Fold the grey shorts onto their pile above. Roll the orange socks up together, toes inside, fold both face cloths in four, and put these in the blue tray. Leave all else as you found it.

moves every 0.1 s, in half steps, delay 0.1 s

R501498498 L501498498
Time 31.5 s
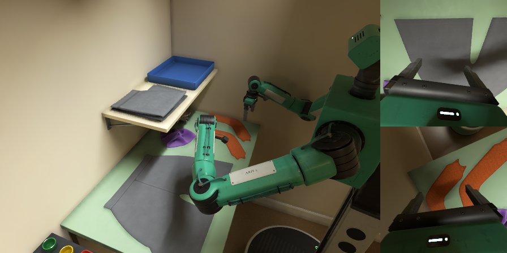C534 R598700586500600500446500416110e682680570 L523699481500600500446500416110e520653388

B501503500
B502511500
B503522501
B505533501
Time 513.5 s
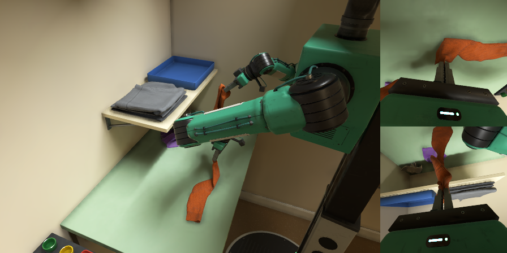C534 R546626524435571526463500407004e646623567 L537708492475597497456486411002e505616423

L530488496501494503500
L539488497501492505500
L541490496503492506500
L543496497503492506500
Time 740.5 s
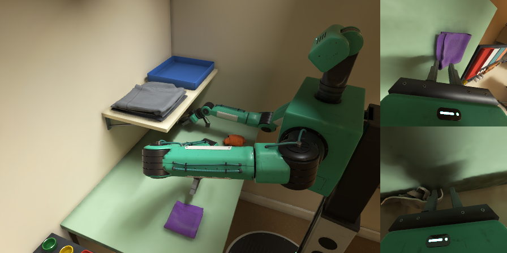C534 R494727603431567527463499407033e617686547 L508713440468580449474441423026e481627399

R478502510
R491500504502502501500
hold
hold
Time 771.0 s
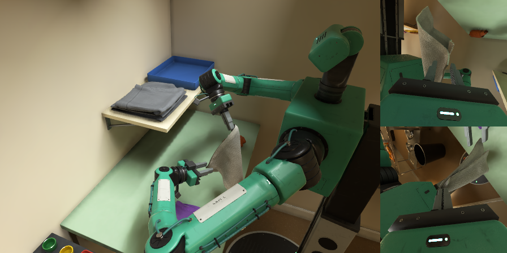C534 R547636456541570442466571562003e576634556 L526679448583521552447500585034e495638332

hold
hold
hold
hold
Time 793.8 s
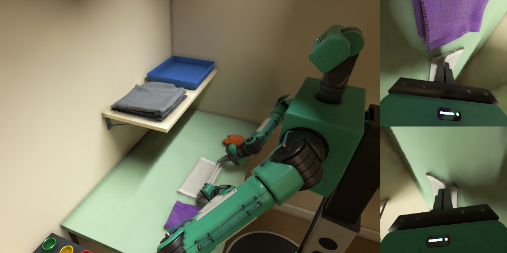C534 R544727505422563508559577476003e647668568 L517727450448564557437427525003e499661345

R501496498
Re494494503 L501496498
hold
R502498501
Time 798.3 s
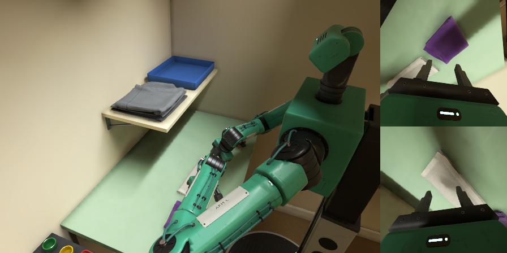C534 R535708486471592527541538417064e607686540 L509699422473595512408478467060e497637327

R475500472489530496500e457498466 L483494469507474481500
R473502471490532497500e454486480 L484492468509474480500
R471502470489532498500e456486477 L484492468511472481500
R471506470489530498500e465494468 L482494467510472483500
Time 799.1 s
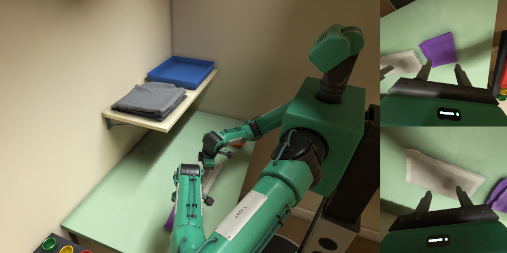C534 R522710473489597521502521402064e590686525 L501697408496598518427509433060e510623307

R469514466489532498500e467484477 L479496460511472481500
R469516466489530498500e467486477 L479496460510472483500
R469516466489530498500e468486475 L480496459508474482500
R466518462488530500500e476494465 L478496458509474480500
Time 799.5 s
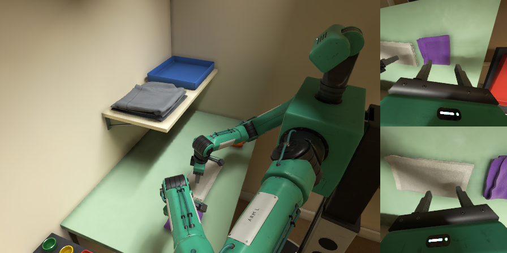C534 R515714466495599516479514403064e583683520 L496696399505597526444524421060e518616300

R468520463488530500500e483502458 L478496458510474483500
R477516473491524499500 L485496466508480486500
R485510482494516499500 L490496478505486491500
R493504492 L496498491
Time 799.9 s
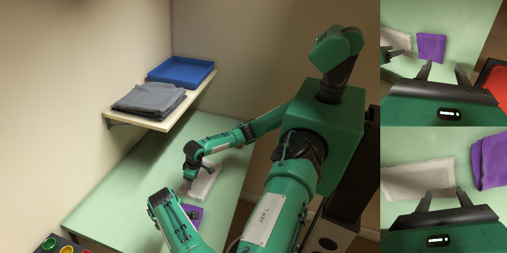C534 R508718458499600509459508409064e579682513 L491696390513593534463536414060e525611295

hold
L504498500500500500500
hold
hold
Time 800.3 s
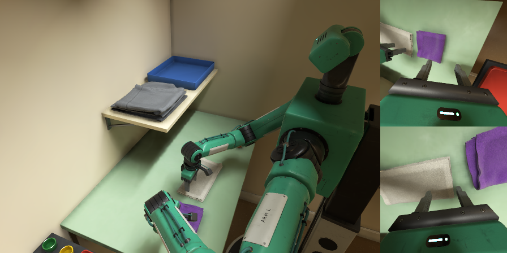C534 R507719457500600507457507410064e579683511 L490696389513593535466537414060e526610294

R502498501
hold
R502498504 L503498502
L505498503
L505498503
R502498501
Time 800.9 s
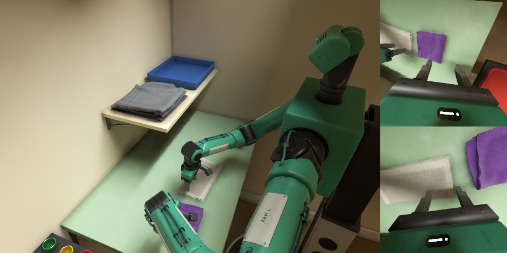C534 R507719457499600507457506410064e579683511 L491696389513593535466538414060e526610294

hold
hold
R503502499500500500492
R504508498
R504516493
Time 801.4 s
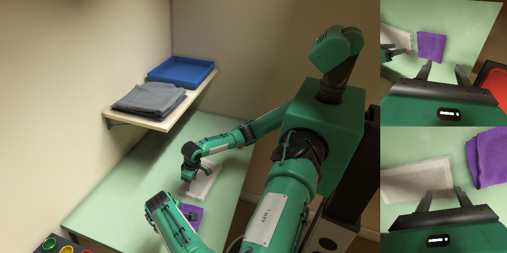C534 R507719457500600507457507410056e579683511 L491696389513593535466538414060e526610294

R504522493499502497500
R504524493
R505524496499500497500
R505524496499500497500
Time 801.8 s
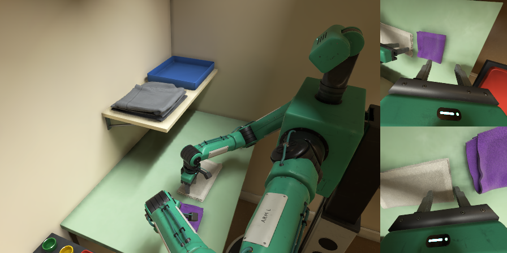C534 R507724456501600507456507410056e579684509 L491696389513593535466538414060e526610294

R504526498
R503524499501500498500
R502524501
R500518500
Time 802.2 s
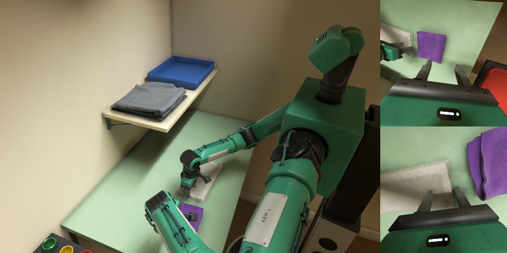C534 R508729455503600507456508411056e580685508 L491696389513593535466538414060e526610294

R502512501
hold
hold
hold
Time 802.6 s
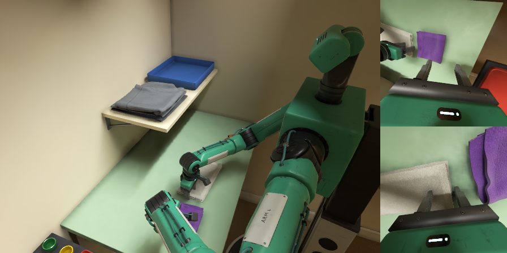C534 R507732455503600508456508410056e580685507 L491696389513593535466538414060e526610294

R502500501500500500495
hold
R503500499503500499495
hold
R503500499504500498495
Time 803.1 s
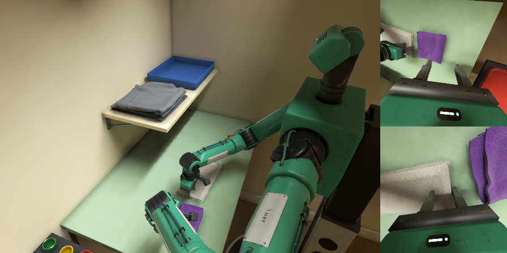C534 R507732455504600509456510411046e580685507 L491696389513593535466538414060e526610294

R502500501504500498500
R502500501503500499495
R503498499503500499500
R503498499503500499495
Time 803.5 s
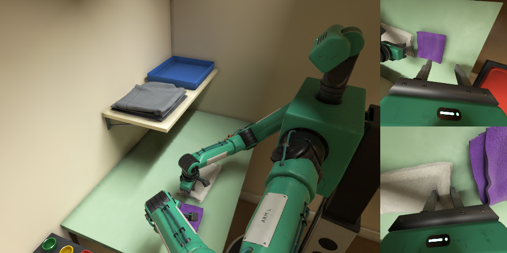C534 R507732455505599512456513411036e579685506 L491696389513593535466538414060e526610294

R503500499504500498500
R503500499504500498495
R502500501503500499500
R502500501503500499495
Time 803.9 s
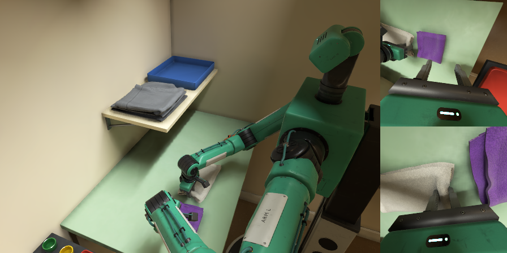C534 R507732455507599515457516411027e578684504 L491696389513593535466538414060e526610294

R502500501504500498500
R503500499504500498495
R503500499503500499500
R503500499503500499495
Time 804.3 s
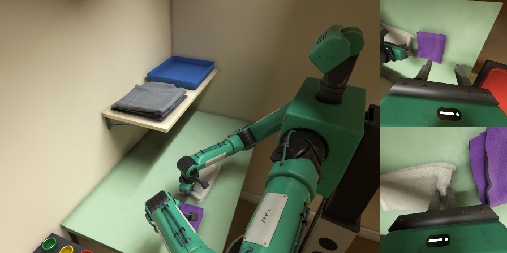C534 R507732455508598517457519412019e577683503 L491696389513593535466538414060e526610294

R502500501505500499500
R502500501505500499495
hold
R502502501503500499496
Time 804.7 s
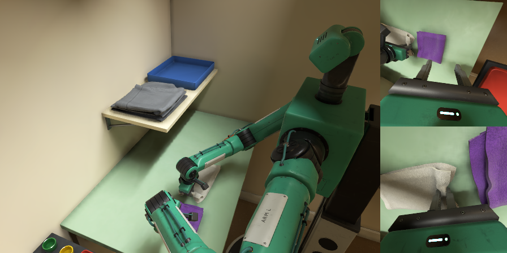C534 R507732455509597521457523413014e576682502 L491696389513593535466538414060e526610294

R503500502504500498500
R504500500503500499496
hold
hold
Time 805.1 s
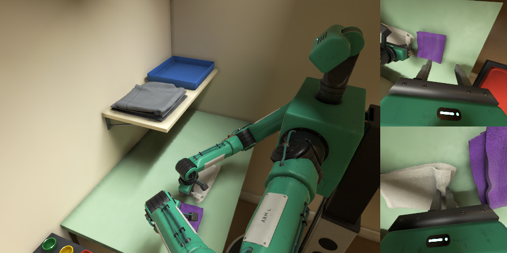C534 R507732455510597523457525413012e575682501 L491696389513593535466538414060e526610294

R503496502
R503488502
R504480505497500501500
R505472507e495492516
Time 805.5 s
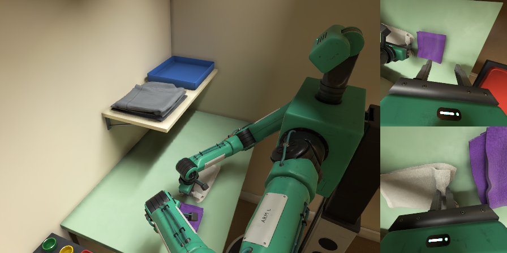C534 R508731455510597523457525413012e575682502 L491696389513593535466538414060e526610294

R506470510497500501500e490484525
R507470511496500502500e488478532
R507472511495500501500e490476538
R509472512494502503500e490476541
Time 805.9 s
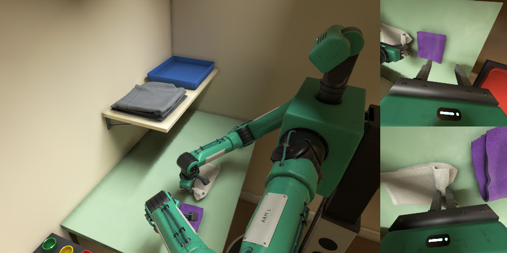C534 R508726457509598520457522412012e574679507 L491696389513593535466538414060e526610294

R509474512494500503500e492474542
R510474515494500503500e494472543
R509476517492500502500e493472544
R511478518492500502500e496474544
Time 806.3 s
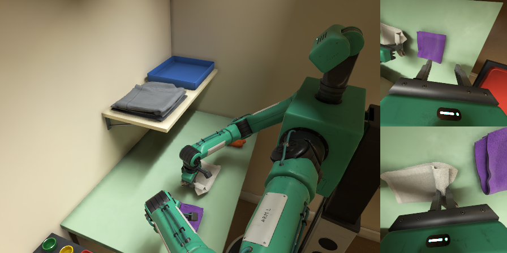C534 R510720460507599516456517412012e573674517 L491696389513593535466538414060e526610294

R511478518494500503500e502482536
R511478518494500503500
R510484515
R507490511497500501497
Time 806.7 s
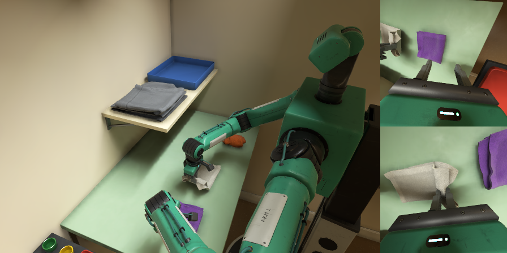C534 R511716463505599510456511411011e574671525 L491696389513593535466538414060e526610294

hold
hold
hold
hold
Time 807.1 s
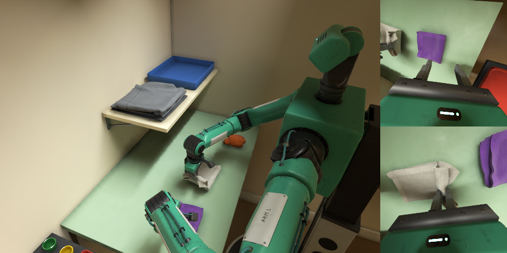C534 R512715465504599509456510411010e575671527 L491696389513593535466538414060e526610294

hold
hold
hold
R504498500
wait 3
R504496505496500502500
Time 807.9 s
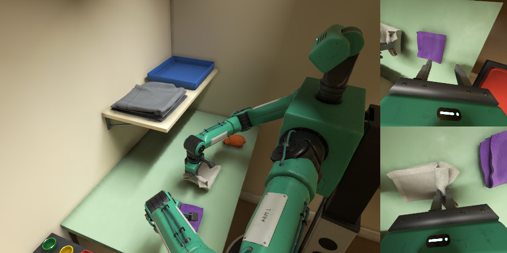C534 R512715465504599509456510411010e575671527 L491696389513593535466538414060e526610294

R507492511493500505500
R512488519489500507500
R514488524486500508500
R515488527484498507497
